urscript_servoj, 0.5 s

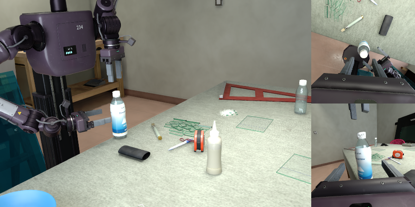R joints 7 69 -67 117 17 31 -142, 356 -75 111, 42 91 1, 91 -42 0, 109. L joints 148 3 -128 113 -36 42 -145, 383 -16 265, 0 0 -100, 24 -97 0, 52. Torso joints 718. Camera 1279 -873 552, -60 74 -32, 79 61 -5
servoj([0.1257, 1.2105, -1.1778, 2.0348, 0.2931, 0.5493, -2.4792]) # right
rq_move(1) # right
servoj([2.5909, 0.0444, -2.2259, 1.9738, -0.6310, 0.7345, -2.5290]) # left
rq_move(133) # left
set_torso([0.718])

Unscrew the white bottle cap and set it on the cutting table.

servoj([0.2204, 0.9610, -1.1960, 1.9101, 0.1819, 0.4311, -2.5467]) # right
rq_move(51) # right
servoj([2.5314, 0.0152, -2.2459, 1.9771, -0.6157, 0.6615, -2.5180]) # left
